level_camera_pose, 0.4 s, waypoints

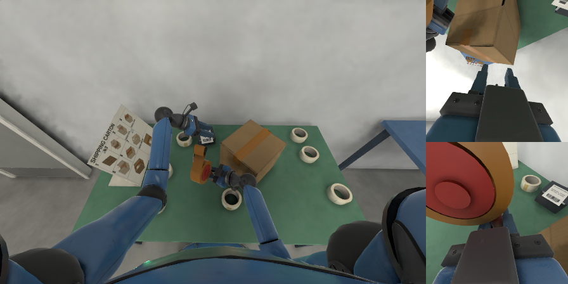R -31 728 366, -79 44 43, 40 -17 90, 26. L -18 576 503, 81 57 13, -20 7 98, 40. Base. Camera 898, 0 79 61, 100 0 0
R492682341421544543540483590026 L496644376581557513480507598040 B500500500

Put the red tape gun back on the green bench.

R483696348433564539492442581000 L495644376
